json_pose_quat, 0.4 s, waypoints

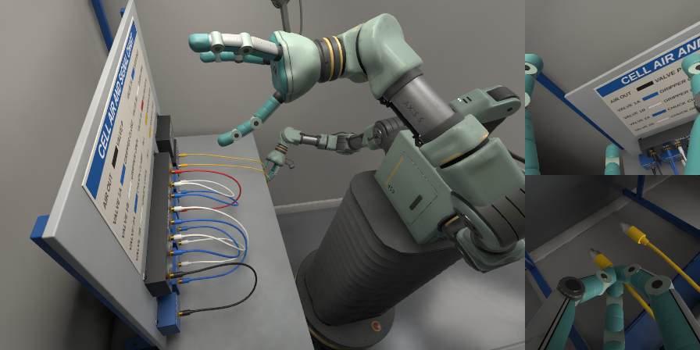R 394 -448 735, 53 54 -66, 47 46 75, 0, tips 0 -2 147, 6 5 148, -5 6 149. L 655 40 1535, 98 0 -17, 0 -100 0, 142, tips 0 82 147, 71 -41 147, -71 -41 147. Base. Camera 675 392 1732, -20 -64 -74, -97 21 8
{"right": {"position": [0.394, -0.448, 0.735], "rotation": [0.152, 0.352, 0.839, 0.385], "gripper": 0.000, "thumb": [0.000, -0.002, 0.147], "index": [0.006, 0.005, 0.148], "middle": [-0.005, 0.006, 0.149]}, "left": {"position": [0.655, 0.040, 1.535], "rotation": [0.002, -0.766, 0.001, -0.642], "gripper": 0.142, "thumb": [0.000, 0.082, 0.147], "index": [0.071, -0.041, 0.147], "middle": [-0.071, -0.041, 0.147]}, "base": [0.000, 0.000, 0.000]}

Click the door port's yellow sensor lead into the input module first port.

{"right": {"position": [0.383, -0.448, 0.783], "rotation": [0.169, 0.313, 0.861, 0.364], "gripper": 0.066, "thumb": [0.000, 0.036, 0.113], "index": [-0.036, -0.022, 0.095], "middle": [0.039, -0.023, 0.092]}, "left": {"rotation": [0.002, -0.766, 0.001, -0.643]}}
